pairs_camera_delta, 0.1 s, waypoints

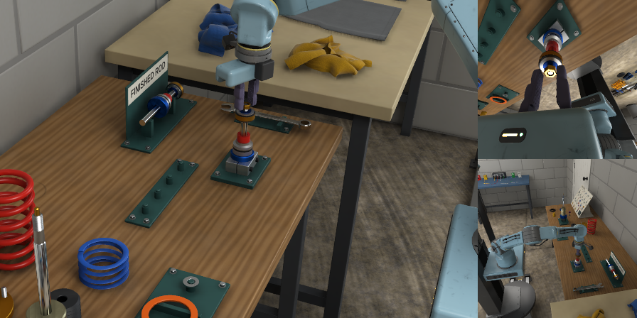R 22 -117 1556, -6 85 52, 73 -31 60, 23. Camera 860, 6 -86 -51

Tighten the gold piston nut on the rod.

position x=-2 y=+1 z=+0 rotation rx=+0.1 ry=-2.2 rz=-1.4 grip=-22
